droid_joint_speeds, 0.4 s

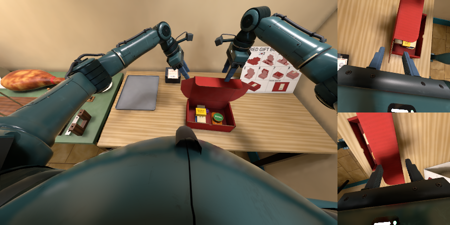R joints 84 29 -74 65 80 -98 -56, 586 -205 275, 1 2 -100, 100 1 1, 56. L joints 76 10 -66 53 95 -76 -53, 598 -22 258, 0 -58 -81, -100 -1 0, 44. Torso joints 467. Base. Head 7 55. Camera 101 10 605, 58 7 -81, 12 -99 0

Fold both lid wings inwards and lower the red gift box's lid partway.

[-0.14, 0.39, 0.45, -0.30, 0.50, 0.08, -0.64, 0.49, 0.00, 0.01, 0.00, 0.01, 0.00, 0.00, 0.00, 0.60, 0.000, 0.000, 0.000, 0.000, 0.00, 0.00]
